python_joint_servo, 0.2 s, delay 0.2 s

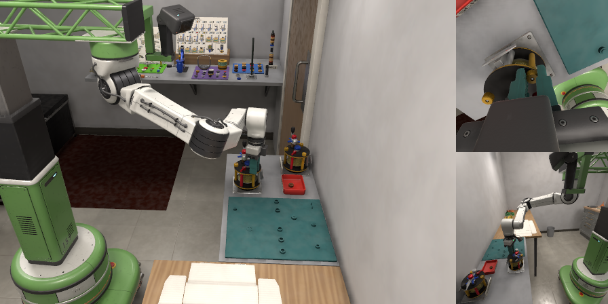R joints 35 79 -108 116 72 -79 100, 778 129 110, 0 0 -100, -28 -96 0, 17. Torso joints 491. Base. Camera 784 -1064 897, -8 86 -51, 100 10 1
arm.servo_j([0.613, 1.377, -1.889, 2.021, 1.254, -1.381, 1.753])
arm.gripper.move(0.017)
torso.move(0.491)
base.move(0.000, 0.000, 0.000)

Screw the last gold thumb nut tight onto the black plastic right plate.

arm.servo_j([0.615, 1.385, -1.878, 2.031, 1.265, -1.389, 1.756])
arm.gripper.move(0.032)
